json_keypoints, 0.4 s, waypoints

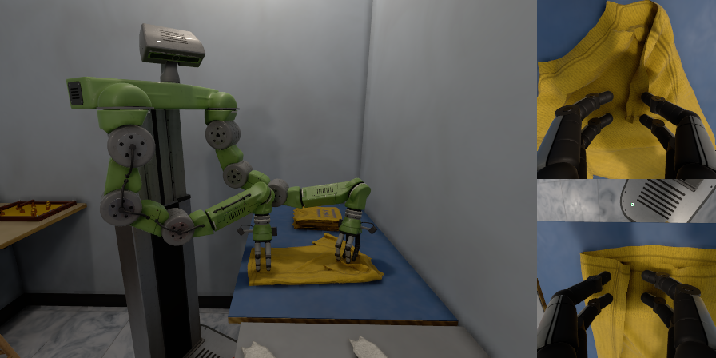R 320 95 29, 14 -21 -97, -51 82 -25, 41, tips 18 -29 146, 18 29 146, -18 29 146, -18 -29 146. L 569 286 33, -3 -27 -96, -14 -95 28, 38, tips 18 27 146, 18 -26 147, -18 -28 147, -18 28 147. Base. Camera 777 -651 563, -49 84 -24, 87 50 -1
{"right": {"points": [304.0, 120.0, 145.5, 336.0, 69.9, 36.8, 304.5, 120.5, 21.6], "thumb": [18.1, -28.6, 146.3], "index": [18.4, 28.8, 146.4], "middle": [-18.4, 28.8, 146.2], "ring": [-18.4, -28.6, 146.2]}, "left": {"points": [573.4, 318.4, 148.4, 565.3, 258.1, 41.0, 573.5, 312.9, 25.1], "thumb": [18.4, 27.2, 146.3], "index": [18.4, -26.4, 146.8], "middle": [-18.4, -27.8, 146.8], "ring": [-18.4, 28.0, 146.6]}, "base": [0.0, 0.0, 0.000]}

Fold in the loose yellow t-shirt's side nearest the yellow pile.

{"right": {"points": [303.1, 120.2, 147.8, 334.7, 70.5, 38.9, 303.6, 120.5, 24.0], "thumb": [18.1, -28.3, 146.3], "index": [18.4, 29.0, 146.5], "middle": [-18.4, 28.0, 146.5], "ring": [-18.4, -28.4, 146.1]}, "left": {"points": [573.7, 319.6, 150.9, 565.5, 259.3, 43.4, 573.8, 314.5, 27.5], "thumb": [18.4, 27.3, 146.3], "index": [18.4, -26.8, 146.9], "middle": [-18.4, -27.5, 146.5], "ring": [-18.4, 27.4, 146.6]}}
